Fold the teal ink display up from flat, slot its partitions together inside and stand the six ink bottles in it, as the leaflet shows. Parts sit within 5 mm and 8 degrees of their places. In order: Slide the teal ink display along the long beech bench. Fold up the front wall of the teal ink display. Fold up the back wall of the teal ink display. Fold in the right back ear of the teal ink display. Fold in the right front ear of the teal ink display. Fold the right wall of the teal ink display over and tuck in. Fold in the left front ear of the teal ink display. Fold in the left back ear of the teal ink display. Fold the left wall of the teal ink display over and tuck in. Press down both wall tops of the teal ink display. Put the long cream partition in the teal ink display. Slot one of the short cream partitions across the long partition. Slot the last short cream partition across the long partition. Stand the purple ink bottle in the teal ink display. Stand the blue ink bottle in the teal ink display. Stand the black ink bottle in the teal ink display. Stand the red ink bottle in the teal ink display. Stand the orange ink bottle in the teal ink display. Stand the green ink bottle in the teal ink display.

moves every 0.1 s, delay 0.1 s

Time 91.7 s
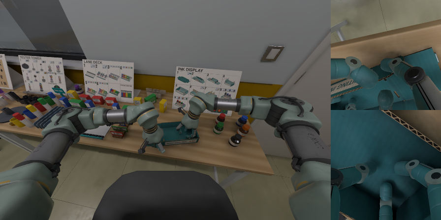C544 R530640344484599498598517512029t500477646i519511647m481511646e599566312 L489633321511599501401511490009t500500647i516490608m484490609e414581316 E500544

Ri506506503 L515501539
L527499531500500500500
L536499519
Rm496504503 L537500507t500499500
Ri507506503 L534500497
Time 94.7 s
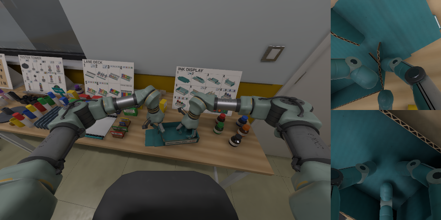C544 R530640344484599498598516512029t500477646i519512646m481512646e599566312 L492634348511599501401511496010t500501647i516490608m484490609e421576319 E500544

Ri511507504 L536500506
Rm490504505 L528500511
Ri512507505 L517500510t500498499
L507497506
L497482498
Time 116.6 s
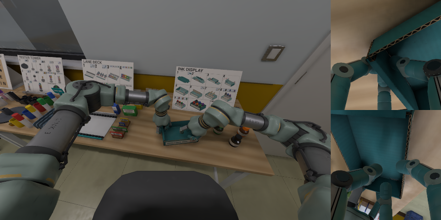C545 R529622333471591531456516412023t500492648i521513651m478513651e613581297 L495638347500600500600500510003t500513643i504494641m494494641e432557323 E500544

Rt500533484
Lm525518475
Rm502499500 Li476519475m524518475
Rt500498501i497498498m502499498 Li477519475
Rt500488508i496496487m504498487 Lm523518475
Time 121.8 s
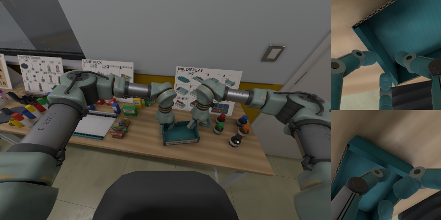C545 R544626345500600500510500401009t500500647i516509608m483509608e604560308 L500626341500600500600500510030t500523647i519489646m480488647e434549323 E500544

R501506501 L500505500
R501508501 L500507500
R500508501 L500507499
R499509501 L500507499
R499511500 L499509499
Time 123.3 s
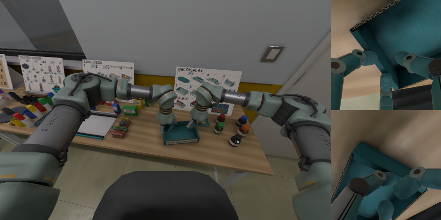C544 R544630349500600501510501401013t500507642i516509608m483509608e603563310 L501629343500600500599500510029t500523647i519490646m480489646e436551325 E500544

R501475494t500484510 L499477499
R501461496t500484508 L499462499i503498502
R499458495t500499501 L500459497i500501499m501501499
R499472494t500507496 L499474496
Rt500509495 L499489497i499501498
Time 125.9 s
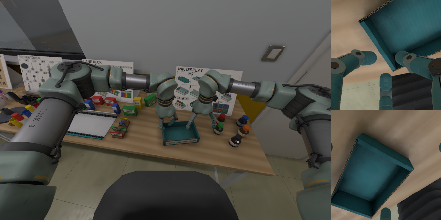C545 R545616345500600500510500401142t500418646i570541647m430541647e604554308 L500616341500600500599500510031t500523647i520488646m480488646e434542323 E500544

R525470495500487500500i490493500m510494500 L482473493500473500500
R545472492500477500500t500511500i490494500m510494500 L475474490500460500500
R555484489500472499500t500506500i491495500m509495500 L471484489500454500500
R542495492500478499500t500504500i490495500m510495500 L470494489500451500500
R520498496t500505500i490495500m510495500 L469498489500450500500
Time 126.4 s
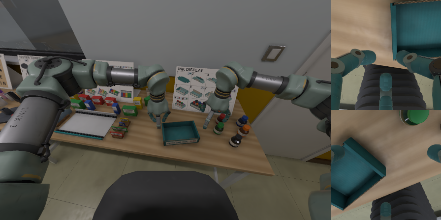C545 R559607343500600500535500406118t500433647i558533647m442533647e615547300 L493608338501600500586500552032t500524647i521488647m480488646e425539320 E500544

Rt500505500i490494500m509494500 L469499489500449500500
R498499500500500500500t500507500i490494500m509494500 L469499490499452500500
Rt500508500i490494500m510494500 L479499493499468500500
Rt500508500i490494500m510494500 L490499496500485501500
Rt500508500i490494500m510494500
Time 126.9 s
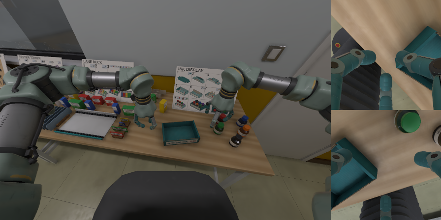C545 R564607343500600500543500410086t500444647i542524647m458524647e618547297 L479607334501600500526500597032t500524647i521488647m480488646e412542317 E500544

Rt500508500i490494500m511494500
Rt500509500i489494500m511494500
Rt500512500i490494500m511494500
Rt500512500i495497500m505497500 L499499498
Rt500512500i496498500m504498500
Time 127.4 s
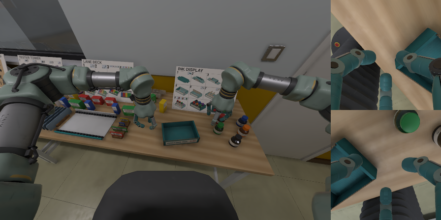C545 R564607343500600500543500410053t500459647i527516647m473515647e618547297 L479607334500600500525500597032t500524647i521488647m480488646e411542317 E500544

Rt500506500i498499499m502499499
Rt500505498i490494496m510494496
Rt500514495i479488490m521488490
Rt500504501i501501501m499501501 B500500499
Rt500507499i496497499m504497499 B500502494
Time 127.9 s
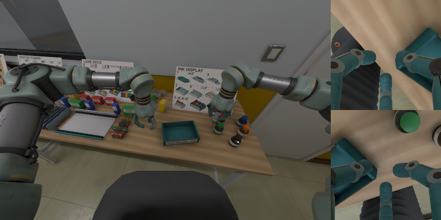C545 R564607343500600500543500410020t500475644i513508642m487507642e618547297 L479607334500600500525500597032t500524647i521488647m480488646e411542317 E500544

Rt500496503i512507505m488507505 B500505484
L499499499 B501508474
B501511464
B501514455
B501517446
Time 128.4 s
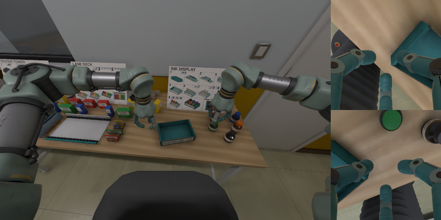C545 R564607343500600500543500410039t500472647i523514646m477514646e617547299 L479607334500600500525500597032t500524647i521488647m480488646e410542315 E500544

B501519439
B502521432
B502522427
B503524422
R499499499 B503525419
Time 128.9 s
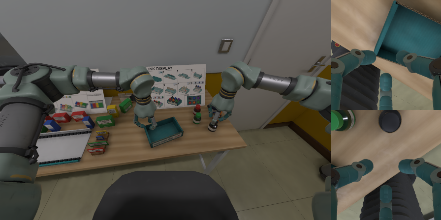C545 R564607343500600500543500410040t500472647i524514646m476514647e617547300 L479607334500600500525500597032t500524647i521488647m480488646e410542314 E500544

B503526417
B502525417
B502525418
B502525420
B503524423
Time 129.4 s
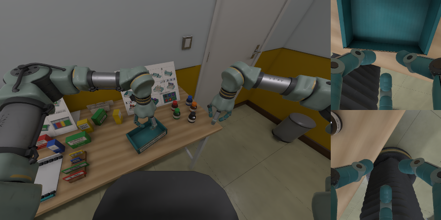C545 R564607343500600500543500410040t500472647i524514646m476514647e617547300 L479607334500600500525500597032t500524647i521488647m480488646e410542314 E500544

B502522428
B502520434
B502518440
B501516448
B501514457
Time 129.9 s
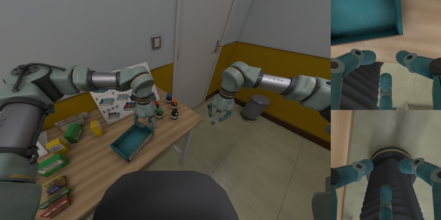C545 R564607343500600500543500410040t500472647i524514646m476514647e618547299 L479607334500600500525500597032t500524647i521488647m480488646e411542315 E500544

B501511466
B500507475
B500504486
hold
hold
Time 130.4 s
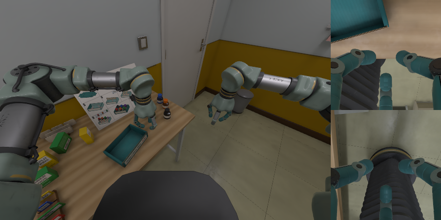C545 R564607343500600500543500410040t500472647i524514646m476514647e618547297 L479607334500600500525500597032t500524647i521488647m480488646e412542317 E500544

hold
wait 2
E505500
E526502
E558505
E591508
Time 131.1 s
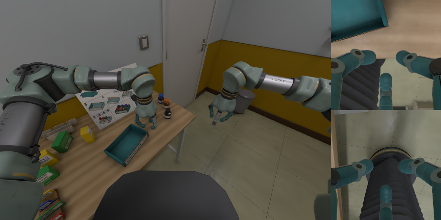C545 R567607341500600500541500409040t500472647i524514646m476514647e620547294 L482607334500600500527500596032t500524647i521488647m480488646e414542319 E502544

E612509
E616509
E601508
E570506
hold
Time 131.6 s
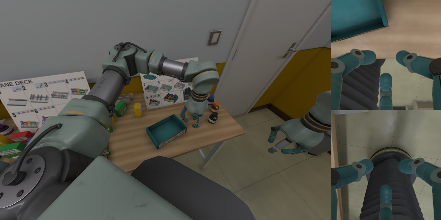C547 R614606292500600500489500401040t500472647i524514646m476514647e636546225 L538606330500600500572500569032t500524647i521488647m480488646e471541351 E532546

hold
hold
hold
hold
hold
L478499520501494500500t500498500i499501500m501500500
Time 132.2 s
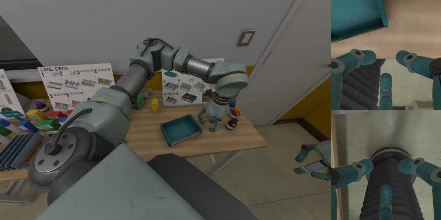C548 R621606277500600500476500403040t500472647i524514646m476514647e634545207 L550606324500600500581500559032t500524647i521488647m480488646e487541354 E539547

L457499540502488500500t500494500i496502500m504502500
L441499555502483500500
L438499556502483499500t500494500i496502500m504502500
L439498555502483499500i496502500m504502500
L441499554503483500500t500492496i490506495m509506495
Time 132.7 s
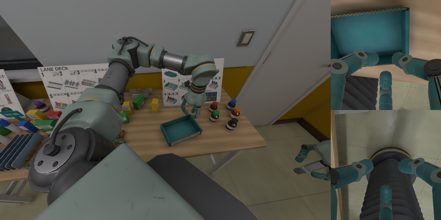C548 R621606277500600500476500403040t500472647i524514646m476514647e635545207 L530606344500600503567498575021t500517647i517490647m484490646e465541357 E539547

L443499554503483500500t500499500i497501500m502501500
L443499554503483500500i500500501
L442498554503483500500
L441499555503483500500
L441499554503483499500
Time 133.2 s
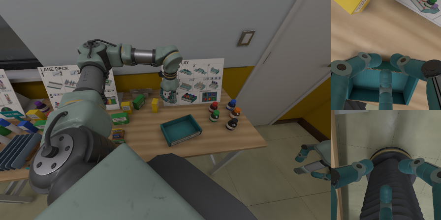C548 R622606277500600500476500403040t500472647i524514646m476514647e635545207 L503606370500600507544494590015t500515647i513492647m487492646e436543354 E539547

L442499554503484499500
L442498554503484499500
L442498554503483499500
L442499554503483499500
L442499554503483499500e494502497
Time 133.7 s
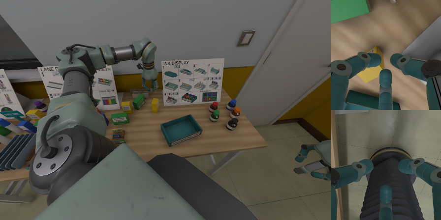C548 R622606277500600500476500403040t500472647i524514646m476514647e635546207 L476606396500599510518490598015t500516647i514492647m486492646e420546348 E539547

L443499554503484499500e501501500
L447502550503485498500e507499503
L464514533503489499500e508507505
L483524515e507511505
L497521503e505509503
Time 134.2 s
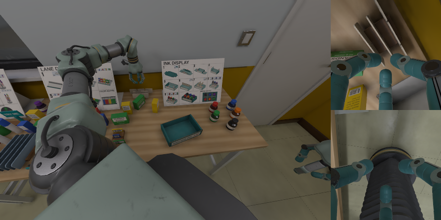C548 R622606277500600500476500403040t500472647i524514646m476514647e635546207 L454610418500599513495487599015t500516647i514492647m487492646e419547348 E539547

L501510499
hold
hold
hold
hold
hold
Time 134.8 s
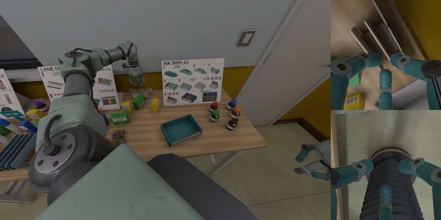C548 R622606277500600500476500403040t500472647i524514646m476514647e635545207 L453614418499599514495486599015t500516647i514492647m487492646e419549348 E539547

L502498498
L503498498
hold
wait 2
L499507503
L498517508
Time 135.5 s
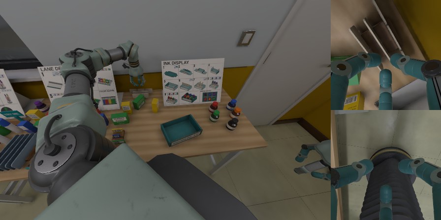C548 R622606277500600500476500403040t500472647i524514646m476514647e635545207 L454614418499599514495486599015t500516647i514492647m487492646e420549348 E539547

L498524512
L498523512
L499515508
hold
L500499499
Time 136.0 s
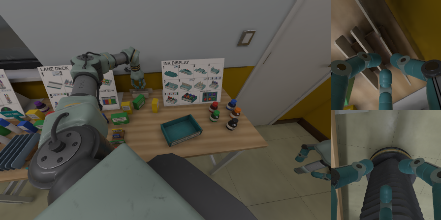C548 R622606277500600500476500403040t500472647i524514646m476514647e635545207 L453624423499599513495487599015t500516647i514492647m487492646e425553351 E539547

hold
hold
Lt500504500i495503500m505503500
hold
Lt500503500
